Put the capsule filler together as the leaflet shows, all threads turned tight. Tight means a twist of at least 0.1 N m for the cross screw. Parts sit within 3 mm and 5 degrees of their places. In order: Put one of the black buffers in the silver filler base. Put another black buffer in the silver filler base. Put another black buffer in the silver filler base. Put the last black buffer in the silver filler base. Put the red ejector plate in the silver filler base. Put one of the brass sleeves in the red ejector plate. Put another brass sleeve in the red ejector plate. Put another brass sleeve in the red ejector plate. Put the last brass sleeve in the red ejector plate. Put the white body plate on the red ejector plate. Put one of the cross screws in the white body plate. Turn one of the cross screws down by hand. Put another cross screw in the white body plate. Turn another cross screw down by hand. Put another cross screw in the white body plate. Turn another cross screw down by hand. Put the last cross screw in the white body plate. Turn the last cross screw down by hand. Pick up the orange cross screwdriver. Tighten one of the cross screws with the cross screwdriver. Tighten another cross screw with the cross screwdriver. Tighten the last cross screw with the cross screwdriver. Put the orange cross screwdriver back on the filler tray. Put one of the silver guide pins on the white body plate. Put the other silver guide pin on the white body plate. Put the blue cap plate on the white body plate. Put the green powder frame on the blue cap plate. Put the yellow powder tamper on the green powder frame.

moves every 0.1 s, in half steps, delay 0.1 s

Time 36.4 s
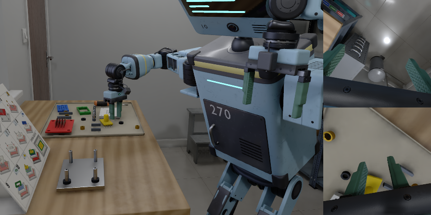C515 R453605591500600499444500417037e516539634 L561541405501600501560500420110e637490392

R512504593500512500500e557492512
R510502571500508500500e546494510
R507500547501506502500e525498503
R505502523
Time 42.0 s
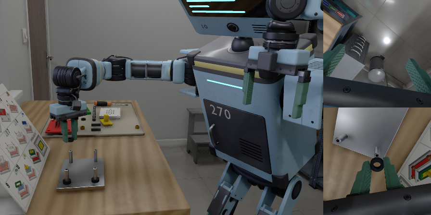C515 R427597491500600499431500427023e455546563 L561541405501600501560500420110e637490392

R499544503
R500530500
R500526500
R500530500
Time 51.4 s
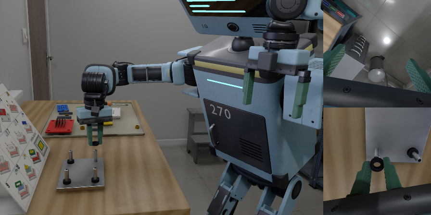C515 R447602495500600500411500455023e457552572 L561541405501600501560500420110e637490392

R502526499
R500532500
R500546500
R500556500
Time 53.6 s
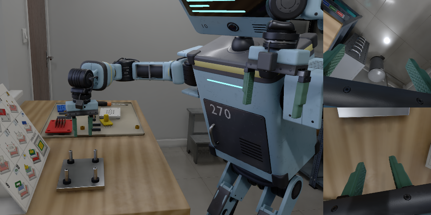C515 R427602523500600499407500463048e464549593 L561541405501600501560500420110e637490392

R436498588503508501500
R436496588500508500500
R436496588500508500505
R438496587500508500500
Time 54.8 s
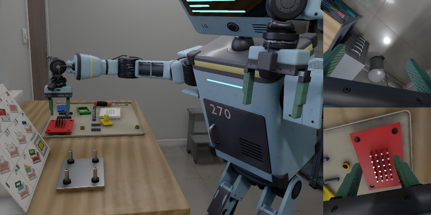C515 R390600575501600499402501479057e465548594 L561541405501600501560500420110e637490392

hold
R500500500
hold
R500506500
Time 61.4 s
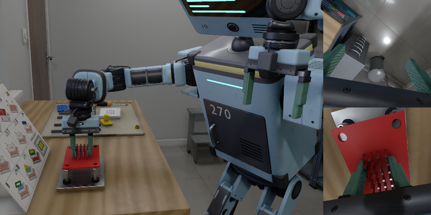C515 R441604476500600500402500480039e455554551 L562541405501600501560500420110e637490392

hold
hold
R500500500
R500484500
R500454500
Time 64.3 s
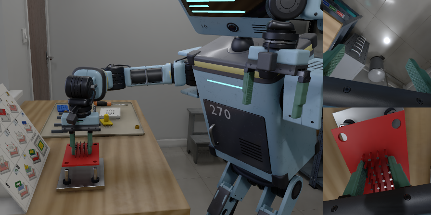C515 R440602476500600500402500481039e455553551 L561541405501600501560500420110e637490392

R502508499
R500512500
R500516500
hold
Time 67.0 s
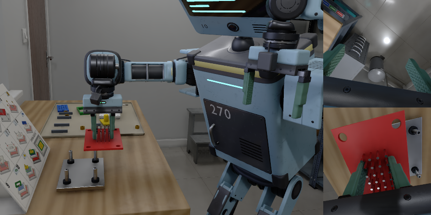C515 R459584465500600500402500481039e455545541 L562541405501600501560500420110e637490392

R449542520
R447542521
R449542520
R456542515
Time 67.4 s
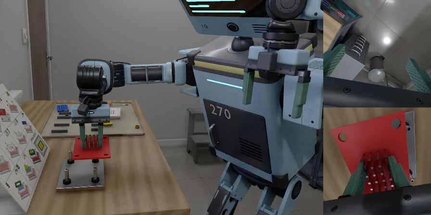C515 R449593469501600500402500481039e455549546 L561541405501600501560500420110e637490392

R465538512
R479528508
R493516504
R500510500
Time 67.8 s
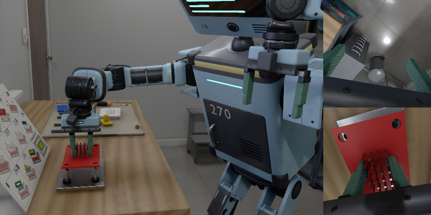C515 R441602472500600500402500481039e455553548 L561541405501600501560500420110e637490392

R502510499
R502512499
R502516499
hold
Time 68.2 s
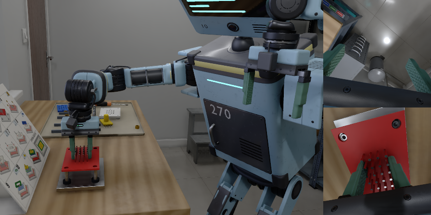C515 R441604472500600500402500481039e455554548 L561541405501600501560500420110e637490392

R500504500
hold
hold
R500522500
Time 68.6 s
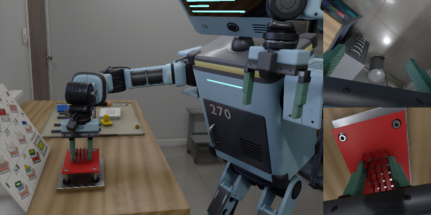C515 R441606472500600500402500481039e455554548 L561541405501600501560500420110e637490392

R502542499
R502540499
R500520500500498500519
R500508500
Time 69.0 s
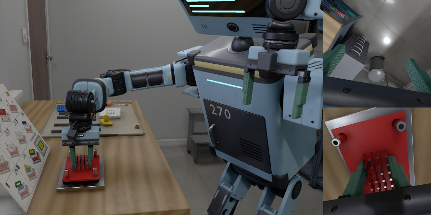C515 R441613472500600500402500480042e456558548 L561541405501600501560500420110e637490392

R500502500500500500500
hold
R500500500
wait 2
R500484500
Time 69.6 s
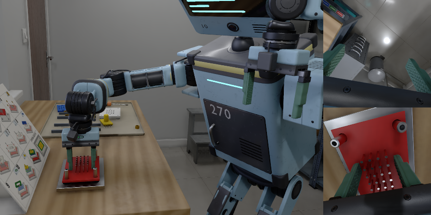C515 R441613472500600500402500480058e456558548 L561541405501600501560500420110e637490392

R499466505
R493444523
R488436545500500500496
R482454574
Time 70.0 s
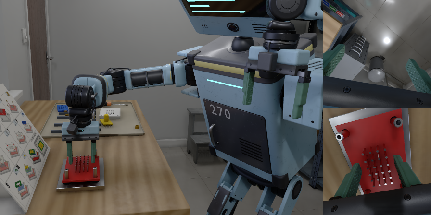C515 R441606474500600500402500480058e455555550 L561541405501600501560500420110e637490392

R477482596500500500496
R474500607
R472504608502500499497
R473506605
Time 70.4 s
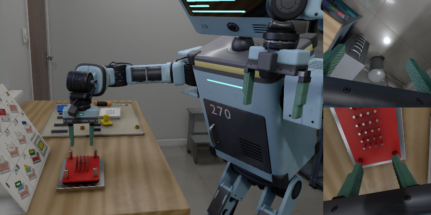C515 R436601496500600500402500480049e457552573 L561541405501600501560500420110e637490392

R473506605
R474506607e530482587
R474506607500500500495
R473506605
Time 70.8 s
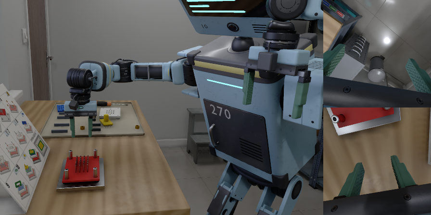C515 R430602519500600500402500480044e463549591 L561541405501600501560500420110e637490392

R473504605
R472506608
R471506607500500500495
R474506607
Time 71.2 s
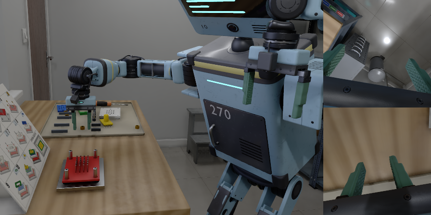C515 R425603539500600500402500480044e470547602 L561541405501600501560500420110e637490392

R473506605500500500497
R473506605
R473506605
R474504603
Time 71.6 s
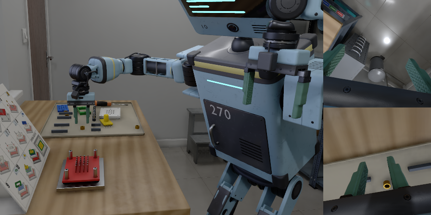C515 R418604565500600500402500480036e479544614 L561541405501600501560500420110e637490392

R476504592500498500497
R482504570
R489504547
R495502522
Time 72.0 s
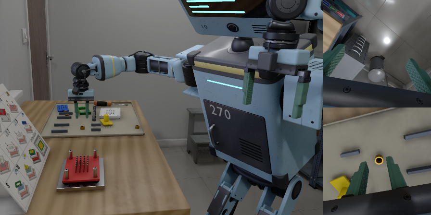C515 R414605582500600499402500479033e483543617 L561541405501600501560500420110e637490392

R497500507
hold
hold
R502534499
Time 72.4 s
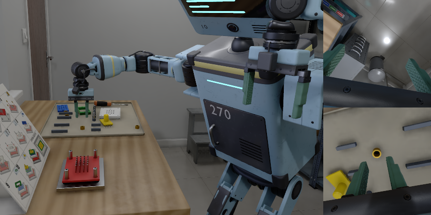C515 R413605585500600500402500479033e483543617 L561541405501600501560500420110e637490392

R502564499
R501566502
R500546500
R500528500
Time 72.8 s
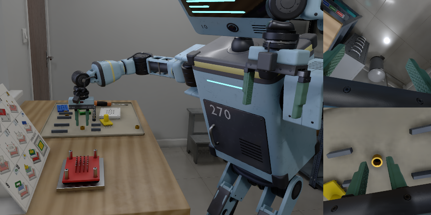C515 R413617585500600500402500479033e482545616 L561541405501600501560500420110e636490392

R500516500
R500506500
hold
R500500500500502500481
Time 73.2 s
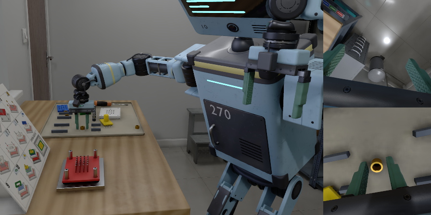C515 R413620585500600500402500479033e481545615 L561541405501600501560500420110e637490392

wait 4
R500500500500500500493
hold
hold
R502484499500500500504
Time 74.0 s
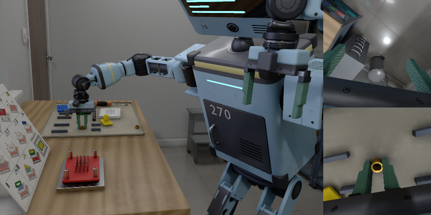C515 R413620585500600500402500480019e481545615 L561541405501600501560500420110e637490392

R501464495
R503444475
R507436449
R512450420502498499500
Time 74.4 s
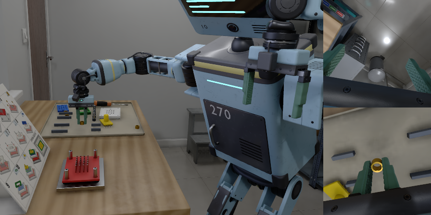C515 R414611581500600499402500480019e482544616 L561541405501600501560500420110e637490392

R517472401
R518488391e465508465
R518490391
R518490391
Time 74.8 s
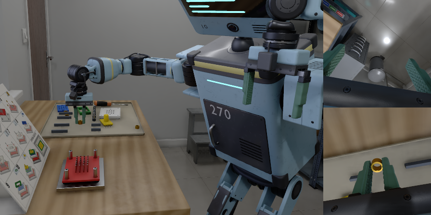C515 R418605557500600500402500479019e475546608 L561541405501600501560500420110e637490392

R520494390
R517492389
R517490389
R518490391
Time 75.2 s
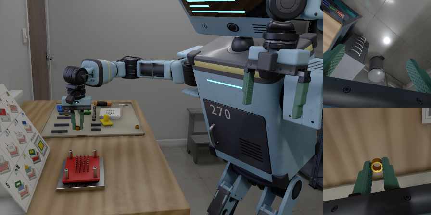C515 R421603536501600500402501479019e468548599 L561541405501600501560500420110e636490392

R520492390e463506424
R518492391e466500420
R518490391
R518492391
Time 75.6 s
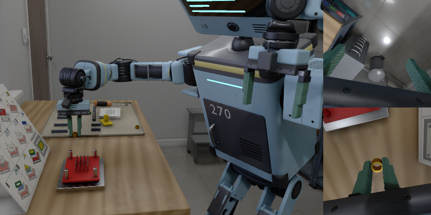C515 R426601509501600500402501479019e458550579 L561541405501600501560500420110e636490392

R517490389
R518490391
R520490390
R518492391499500503500
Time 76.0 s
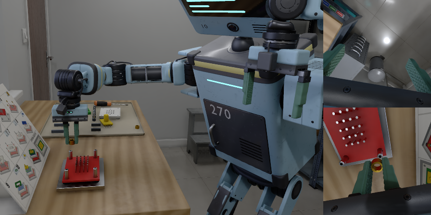C515 R429599488501600500402501479019e455551563 L561541405501600501560500420110e637490392

R518492391
R517492396
R516492404
R512492427
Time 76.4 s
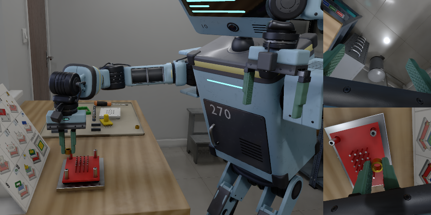C515 R433597465500600500402500479019e455550541 L561541405501600501560500420110e637490392

R508494451
R503498477
hold
hold
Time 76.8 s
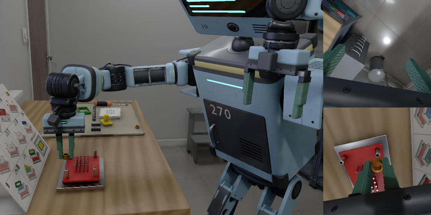C515 R434596456500600500402500479019e458549529 L561541405501600501560500420110e637490392

hold
hold
R500524500
R499544503
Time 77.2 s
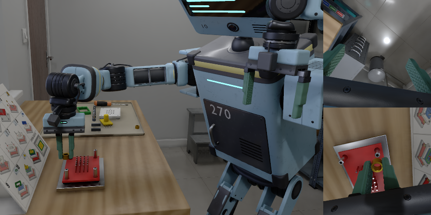C515 R434598456500600500402500479019e458550530 L562541405501600501560500420110e637490392

R499544503
R498530501
R500528500
R502528499
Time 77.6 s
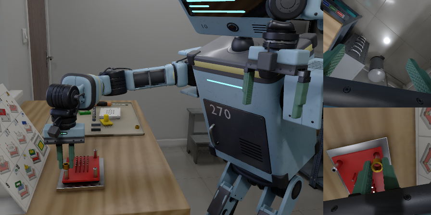C515 R434606457500600500402500479019e458554530 L561541405501600501560500420110e637490392

R500530500
R500532500
R500526500
R500516500500500500514
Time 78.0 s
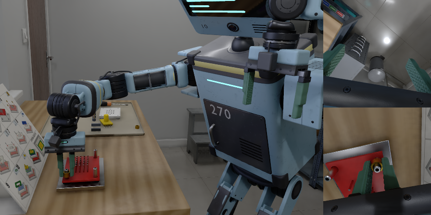C515 R434612457500600500402500479019e459556530 L561541405501600501560500420110e637490392

hold
hold
R500500500
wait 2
R500484500
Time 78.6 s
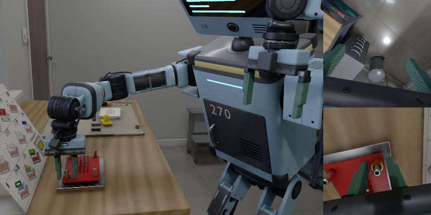C515 R434613457500600500402500479033e459557530 L561541405501600501560500420110e637490392

R500468504
R503446520500506500500
R508438540500512500500
R511452568500524500500
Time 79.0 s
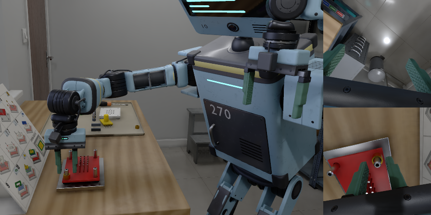C515 R434605459500600500402500482033e457553535 L561541405501600501560500420110e637490392

R516478591502534499500
R518496603501538497500
R519502605499538498500e497498610
R519506605500536500500
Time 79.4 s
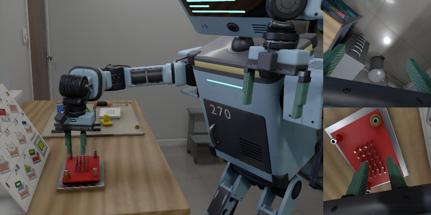C515 R438600479500600500400500506033e455553557 L561541405501600501560500420110e637490392

R519506605502536499500
R519506605502536499500
R519506605502536499500
R519506605502536499500
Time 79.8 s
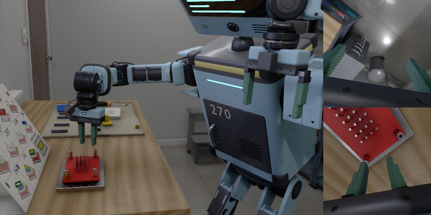C515 R442602501500600500405500533033e459552579 L561541405501600501560500420110e637490392

R518504603500538500500
R518504603499536498500
R519504605501536497500
R518504603502536499500
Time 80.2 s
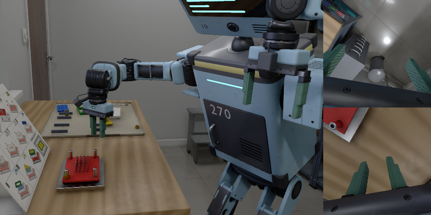C515 R446602521500600500416500554033e466550596 L561541405501600501560500420110e637490392

R518504603500536500500
R518504603500536500500
R519506605502536499500
R518506603502536499500
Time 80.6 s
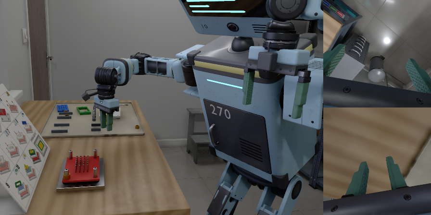C515 R450603544500600500434500575033e480544615 L561541405501600501560500420110e637490392

R517504602500536500500e585470558
R517504597500534500500
R516504588500530500500
R513504567502524499500
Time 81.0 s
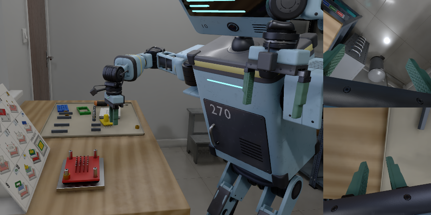C515 R454604566500600500456500590033e498537627 L561541405501600501560500420110e637490392

R507502542502516499500
R504500521
R500500507500502500500
hold
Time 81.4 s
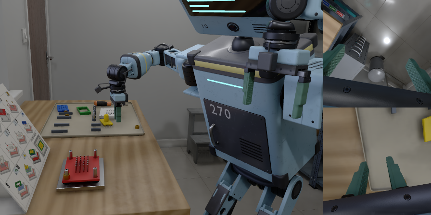C515 R456605576500600500467500595033e507534631 L561541405501600501560500420110e637490392

hold
B499500499
B492502489
B480505473
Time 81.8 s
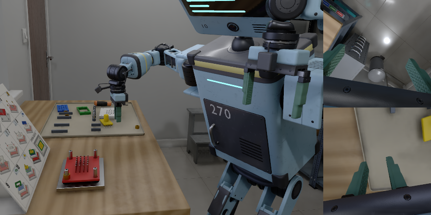C515 R456605577501600500468500595033e507534631 L561541405501600501559500420110e637490392

B471508459
B470508458
B478506469
hold
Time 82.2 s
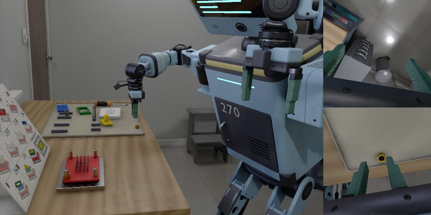C515 R478605597500600500480500598033e535534644 L562540414500600500549500413110e634490392

hold
hold
hold
hold
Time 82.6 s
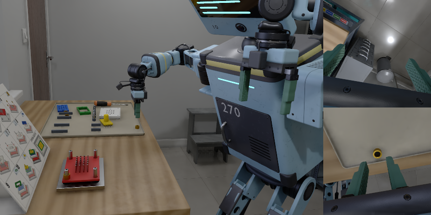C515 R476605596501600500479500598033e534534644 L560541413501600501549500413110e634490391

hold
hold
hold
hold
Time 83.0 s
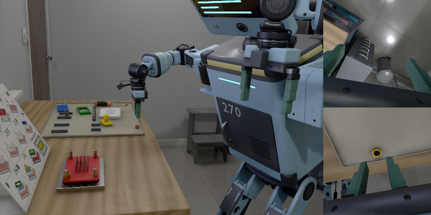C515 R477605596500600500480500598033e535534644 L561541413501600501549500413110e634490391

hold
R503530501
R502558499
R501564502
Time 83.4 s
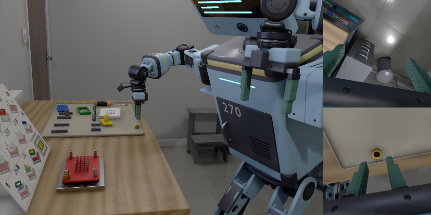C515 R477609596500600500480500598033e534534644 L561541414501600500549500413110e634490391

R501554502
R502536499
R500518500
R500508500
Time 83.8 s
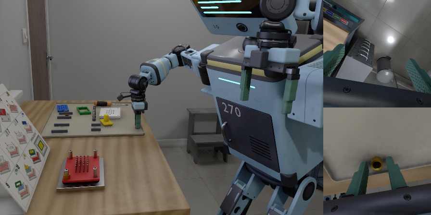C515 R477619596500600500480500598033e530535643 L561541414501600501549500413110e634490391

R500502500
hold
R500498500500500500481
hold
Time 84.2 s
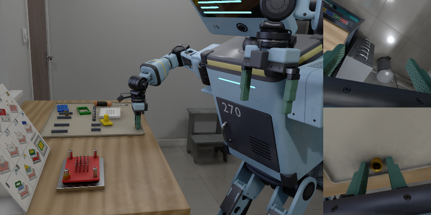C515 R477620596500600500480500598033e530535643 L561541414501600501549500413110e634490391

R500500500
hold
hold
R500500500500500500492
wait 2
R500484500
R499466494
